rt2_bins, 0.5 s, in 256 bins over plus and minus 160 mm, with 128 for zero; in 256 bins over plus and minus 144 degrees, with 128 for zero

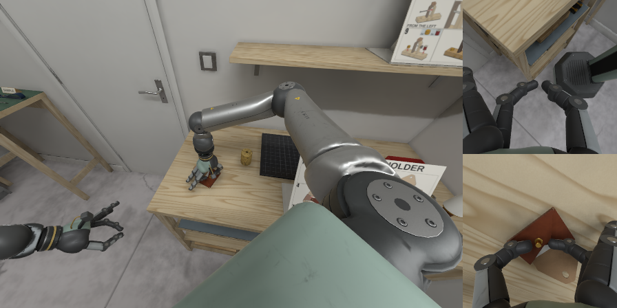R 524 -205 9, -1 0 -100, 13 99 -1, 23, tips 0 -21 128, 23 102 130, 0 20 130, -23 101 131. L 482 183 48, -6 -63 -77, -99 11 -1, 5, tips 0 12 145, 23 -102 129, 0 -10 146, -23 -103 129. Base. Head -35 47. Camera 120 -44 628, 56 -39 -73, -57 -82 0

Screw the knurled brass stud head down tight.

0 127 128 137 128 128 154 215 128 127 129 128 128 128 128 128 129 128 129 127 128 128 128 128 128 128 245 128 128 128 128 128 128 128 128 128 128 128 128 128 128 128 128 128
